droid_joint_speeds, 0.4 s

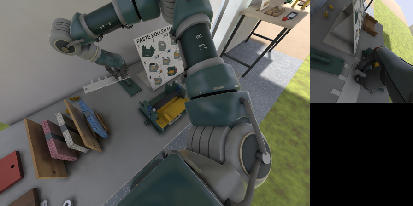R joints 119 27 -122 96 -78 106 -21, 513 -163 192, 1 1 -100, -20 -98 -1, 7, tips 15 34 124, 24 56 125, 6 57 125, -10 42 56, -22 42 51. Torso joints 638. Base. Head -39 57. Camera 106 -46 548, 42 -35 -84, -63 -77 0

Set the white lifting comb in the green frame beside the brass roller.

[0.11, 0.11, -0.05, -0.13, 0.60, 0.22, 0.81, 1.00, 0.000, 0.000, 0.000, 0.000, 0.000, 0.000, 0.000, 0.000, 0.000, 0.000, 0.000, 0.000, 0.000, 0.000, 0.000, -0.001, 0.000, 0.000, 0.000, 0.00, 0.00]
